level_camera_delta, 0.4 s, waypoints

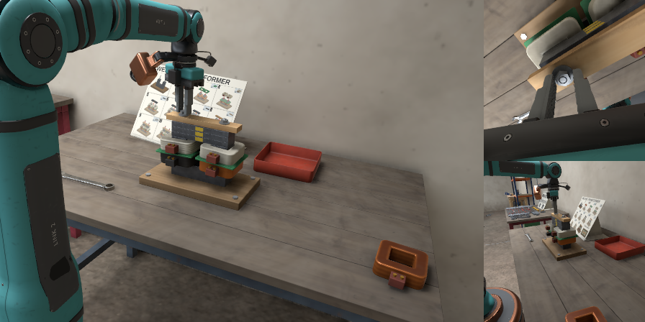R -143 293 1037, 0 100 0, 76 0 -65, 24. Camera 520, 3 39 92, 100 -8 0

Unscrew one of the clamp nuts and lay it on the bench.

R500500500500614500500
